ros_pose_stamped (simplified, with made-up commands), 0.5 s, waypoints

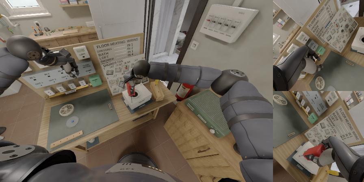R 519 100 287, 10 -11 -99, 65 76 -1, 32, tips 33 25 123, 18 74 126, 2 70 125, -12 61 121, -27 65 109. L 471 399 386, 0 0 -100, -99 -14 0, 6, tips 15 -32 124, 15 -62 125, 6 -44 74, -10 -40 66, -21 -39 59. Base. Head 8 50. Camera 127 12 717, 64 9 -77, 14 -99 0
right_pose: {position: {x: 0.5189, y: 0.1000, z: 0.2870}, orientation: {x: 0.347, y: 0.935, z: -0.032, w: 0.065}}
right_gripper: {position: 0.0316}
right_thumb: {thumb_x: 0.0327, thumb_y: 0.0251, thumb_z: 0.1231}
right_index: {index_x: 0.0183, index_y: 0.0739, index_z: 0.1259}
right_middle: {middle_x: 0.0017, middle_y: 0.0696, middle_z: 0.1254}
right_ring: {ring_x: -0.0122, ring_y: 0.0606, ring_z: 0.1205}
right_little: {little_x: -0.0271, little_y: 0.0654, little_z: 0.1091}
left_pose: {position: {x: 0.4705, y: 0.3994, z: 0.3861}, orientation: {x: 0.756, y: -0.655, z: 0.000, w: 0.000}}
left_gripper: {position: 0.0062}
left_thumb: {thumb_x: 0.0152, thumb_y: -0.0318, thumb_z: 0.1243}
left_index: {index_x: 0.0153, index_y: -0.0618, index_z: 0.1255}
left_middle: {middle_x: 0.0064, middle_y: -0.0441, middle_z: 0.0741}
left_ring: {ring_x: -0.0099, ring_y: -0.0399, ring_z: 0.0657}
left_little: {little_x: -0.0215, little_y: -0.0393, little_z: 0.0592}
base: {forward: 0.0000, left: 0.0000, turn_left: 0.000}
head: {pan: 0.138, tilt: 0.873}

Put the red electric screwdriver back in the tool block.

right_pose: {position: {x: 0.5222, y: 0.0964, z: 0.3317}, orientation: {x: 0.347, y: 0.935, z: -0.032, w: 0.065}}
right_gripper: {position: 0.0163}
right_thumb: {thumb_x: 0.0200, thumb_y: 0.0534, thumb_z: 0.1144}
right_index: {index_x: 0.0198, index_y: 0.0520, index_z: 0.1204}
right_middle: {middle_x: 0.0037, middle_y: 0.0609, middle_z: 0.1227}
right_ring: {ring_x: -0.0117, ring_y: 0.0607, ring_z: 0.1205}
right_little: {little_x: -0.0270, little_y: 0.0654, little_z: 0.1091}
left_pose: {position: {x: 0.4698, y: 0.3989, z: 0.3866}, orientation: {x: 0.756, y: -0.655, z: 0.000, w: 0.000}}
left_gripper: {position: 0.0066}
left_thumb: {thumb_x: 0.0151, thumb_y: -0.0318, thumb_z: 0.1243}
left_index: {index_x: 0.0151, index_y: -0.0617, index_z: 0.1254}
left_ring: {ring_x: -0.0100, ring_y: -0.0398, ring_z: 0.0657}
left_little: {little_x: -0.0212, little_y: -0.0393, little_z: 0.0593}
base: {forward: 0.0000, left: 0.0001, turn_left: 0.000}
